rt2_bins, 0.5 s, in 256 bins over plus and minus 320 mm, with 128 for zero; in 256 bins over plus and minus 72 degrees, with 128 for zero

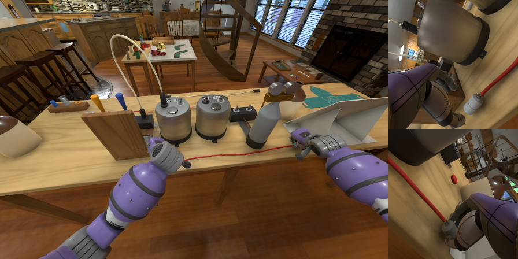R 560 -515 27, 16 -48 -86, 99 14 10, 21, tips 15 28 124, 24 63 126, 7 64 125, -10 43 56. L 468 174 68, 2 51 -86, -99 -13 -11, 56, tips 15 -12 125, 23 -82 125, 6 -83 125, -10 -40 66. Base. Head 0 46. Camera 164 0 543, 70 0 -72, 0 -100 0

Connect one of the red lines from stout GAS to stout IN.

0 128 128 128 128 128 128 240 128 128 128 128 128 128 128 128 128 128 128 128 129 127 117 128 128 127 143 128 125 128 128 131 128 128 131 128 128 128 128 128 128 128 128 128
